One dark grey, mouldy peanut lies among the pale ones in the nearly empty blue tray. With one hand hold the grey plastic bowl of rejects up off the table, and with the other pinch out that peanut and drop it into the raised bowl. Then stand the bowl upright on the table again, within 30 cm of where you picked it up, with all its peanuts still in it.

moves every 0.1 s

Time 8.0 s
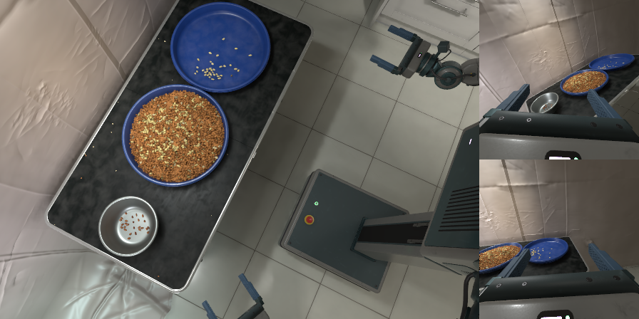C577 R609729397416507554554498584110e728673356 L489730218443507582576541550110e588684131

R500499500 L500499500
R500501500 L500501500
R500505500e500506500 L500505500e500506500
R501512500e500512500 L500512500e500513500
R501519500e500519501 L500519500e500520499
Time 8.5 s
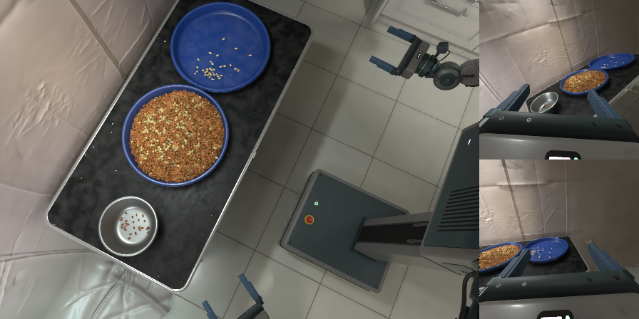C577 R609730397416507554554499584110e728675356 L489732218443507582576541550110e588686131

R500525500e500526499 L500525500e501526501
R500531500e499532495 L501530500e502531504
R500530500e499531496 L501529500e502530503
R500529500e499529497 L501529500e502529503
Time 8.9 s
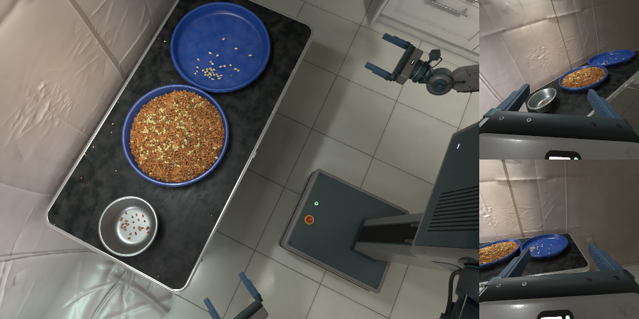C577 R609741397416507554554498584110e728684355 L489742218443507582576541550110e589695132

R500525500e500525501 L500525500e500526500
R500525500e500525501 L500525500e500526500
R500525500e500525501 L500524500e499525499
R500526500e500526500 L500526500e500526500
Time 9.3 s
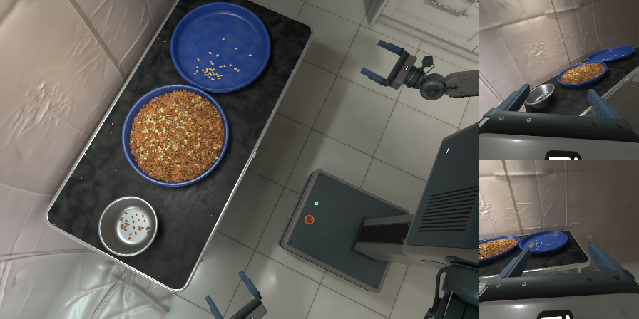C577 R609750397416507554554498584110e727694355 L489751218443507582576541550110e589704132

R501526500e500526500 L500526500e500527500
R501525500e500526501 L500526500e500527500
R501525500e500525501 L501525500e500526499
R500525500e500526501 L501525500e500526500
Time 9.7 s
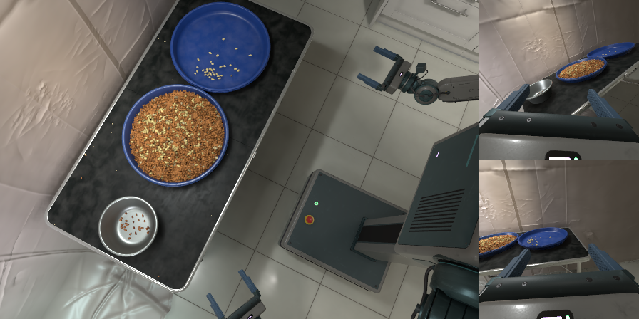C577 R609759397416507554554498584110e728703355 L489761218443507582576541550110e589714132

R500525500e500526500 L501525500e500526500
R500524500e500525501 L500524500e500525500
R500524500e500525501 L500524500e500525500
R500524500e500524502 L500523500e499524499
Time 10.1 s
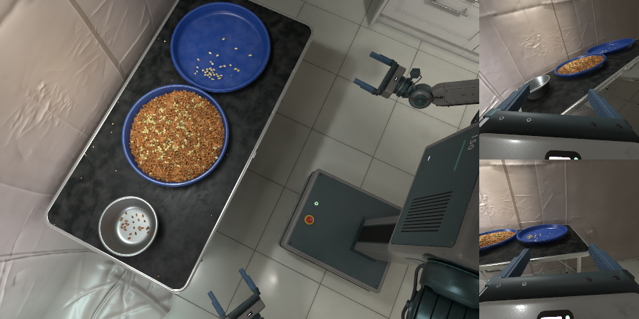C577 R609768397416507554554498584110e728711355 L489769218443507582576541550110e589723132

R500521500e501521505 L500520500e498521496
R500515500e501515506 L500514500e497515496
hold
hold
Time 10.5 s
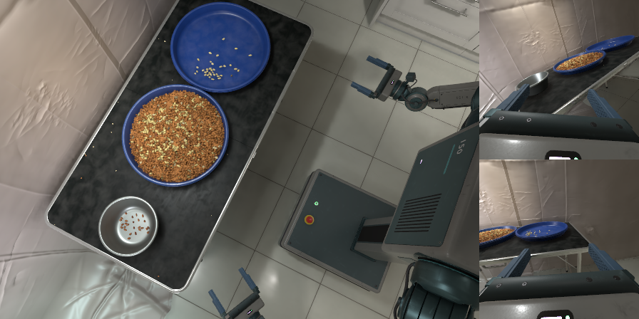C577 R609774397416507554554498584110e728717356 L489775218443507582576541550110e588728131

hold
hold
R495497503501501502460 L496500503501501499500
R487493505501501504460 L492501505502502497460
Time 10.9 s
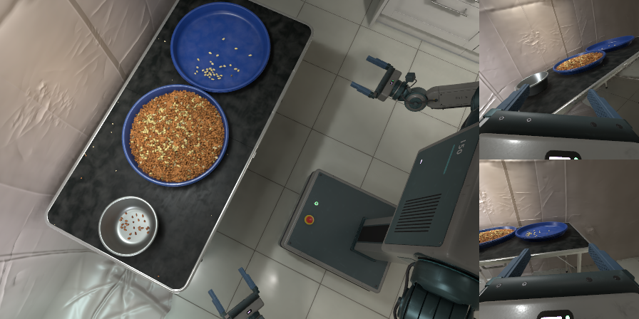C577 R608773397416506554554499584110e728718356 L488775218444507582577541549110e588729131

R475488508502500505460 L484503509503503493460
R464486508503497504500 L478505512504504490460
R453487507506492500460 L470507515504504486500
R445489504508488496460 L465509517504504483460
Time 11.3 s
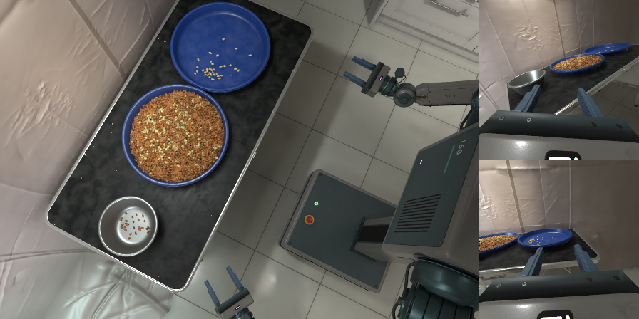C577 R595769400413501550550496586047e722725357 L480777222448510585583528547070e584735136

R442492503510485492467 L462510517502503481475
R442495503511484489500 L461512517501501479500
R442496506512484488500 L460512514500498478500
R441496509513484487500 L460513512499496478500
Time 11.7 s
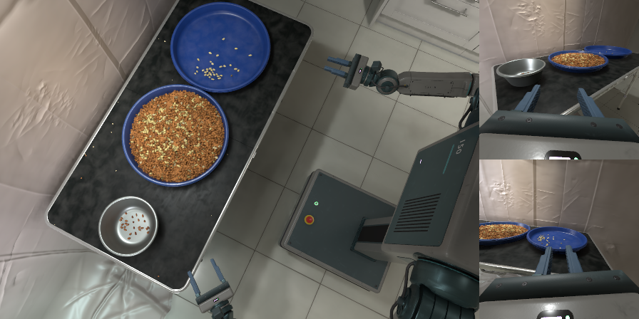C577 R574767401406506534532479592025e711734362 L467781228453520586588506547068e574743147

R439497514513486487500 L461511510499494479500
R438498518513488486500 L462511508498493480500
R438500522512490487500 L462509506498491480500
R439501524510491487500 L463509505498490481500
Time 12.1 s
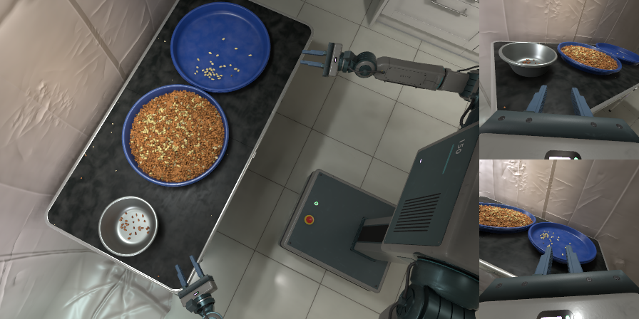C577 R555767407404516523516463592025e694745368 L455785231453532582584489553045e564748156

R439503525508492487500 L463507504498489481500
R439504525505492486500 L464505503498488482500
R439507523503493485500 L464503501499486483500
R439510521501492484500 L464502500499485484500
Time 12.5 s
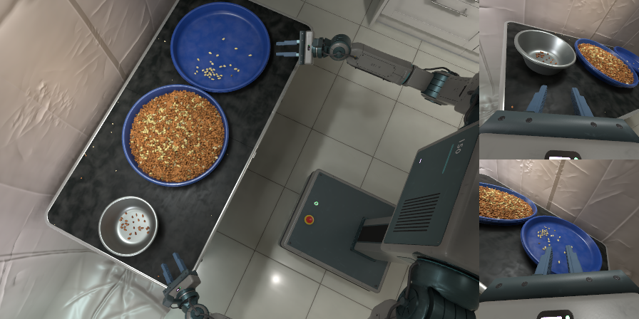C577 R531769417406532514498455589025e668755371 L440788232449545574570471566045e555750165

R439514517498491483500 L465501500499484485500
R440517513496490482500 L466499499499484486500
R445521506493490481500 L467498498499483486500
R451523500492489481500 L468496498500483487500
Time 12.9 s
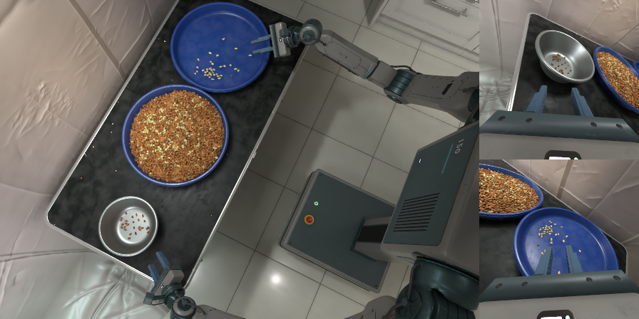C577 R510776421414552501479462590025e638756373 L428788232445555563550461577045e546750173

R459525494490489482500 L468494497500482488500
R464525489488489483500 L469492497501482489500
R471528485487491484500 L471492497501482491500
R476530482486493486500 L475492497501483492500
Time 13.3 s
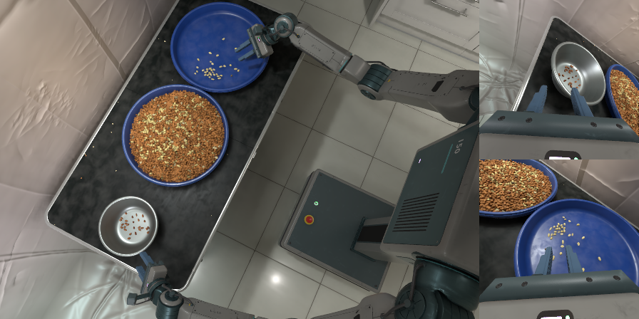C577 R498786417427566483461481590025e614750374 L417786231441562551527455585045e539749180

R484532481487496488500 L479492496501485494500
R491531482489499490500 L483491497501488495500
R498526486492500492500 L488492497500491496500
R500519489494501495500 L492494498500494498500
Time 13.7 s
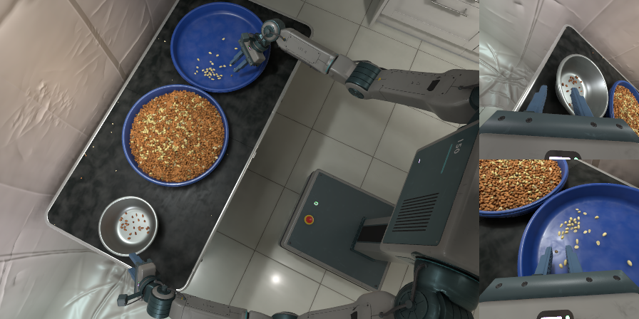C577 R494797411436571472458497591025e602745373 L411784230438565543512453588045e534747185

R501510494 L496496499500496499500
hold
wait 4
L502498500
R502497501 L502497500
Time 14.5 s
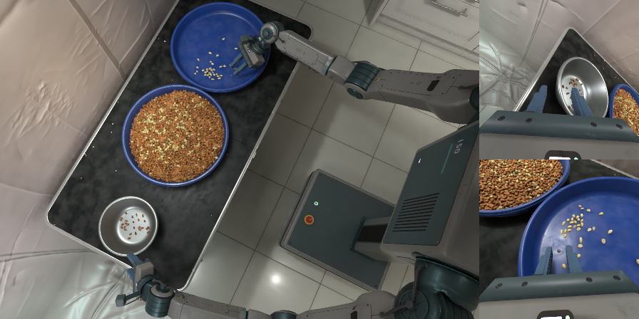C577 R494799410436572471459500591025e601745372 L410784230437566542510453588045e533747186

hold
hold
hold
hold
L497503502
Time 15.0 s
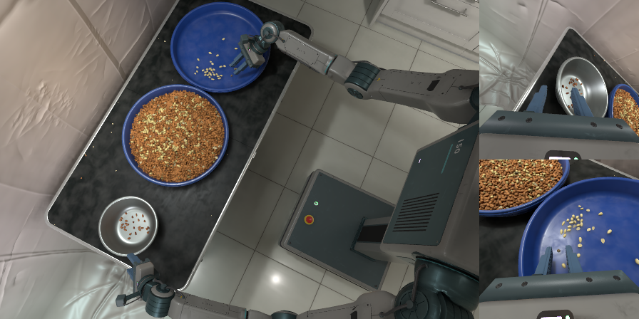C577 R494798411436572471459500591025e601745372 L410783230437566542510453588045e533747186

L492508506
L484516511
L478522515
L476524516
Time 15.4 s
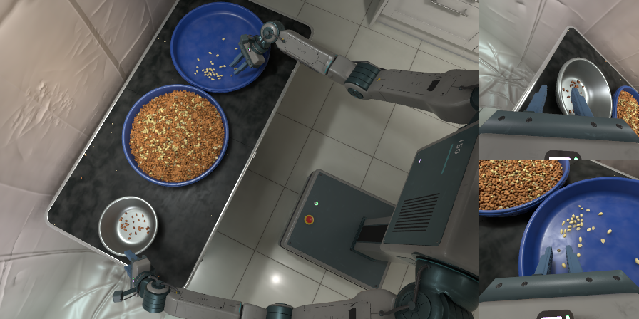C577 R494798411436572471459500591025e601745372 L405788233437565542510453588045e529746192

L479522514500500500481
L484516511
L489511508
L494506505
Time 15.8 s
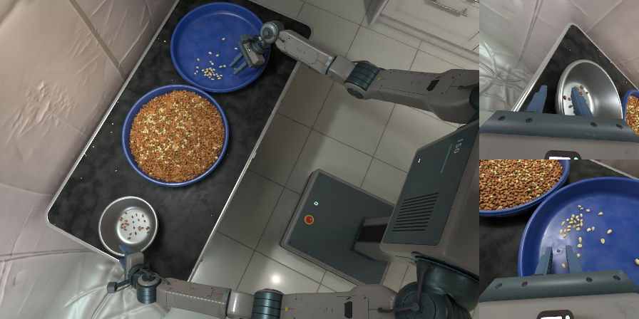C577 R494798411436572471459500591025e601745372 L398796237437565542510453588045e521741202

L498502502
hold
L501498500500500500474
hold
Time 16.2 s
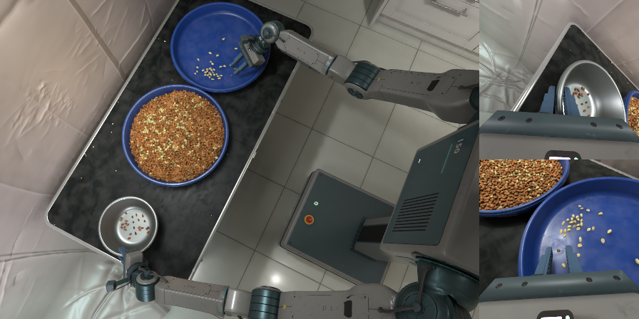C577 R494798411436572471459500591025e601745372 L398796238437566542510453588013e520740203

hold
hold
L502498500
L502492501
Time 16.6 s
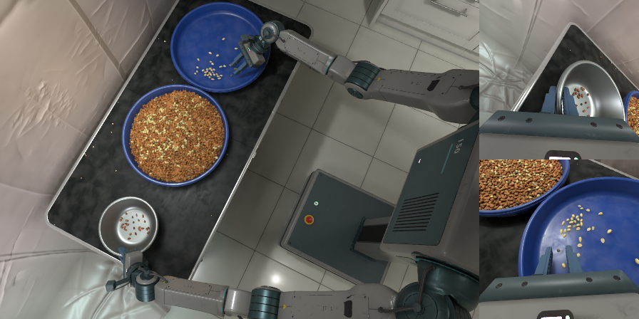C577 R494798411436572471459500591025e601745372 L398796238437566542510453588013e520740203

L503485503
L504472506
L506463508500501500500
L507459510500502500500
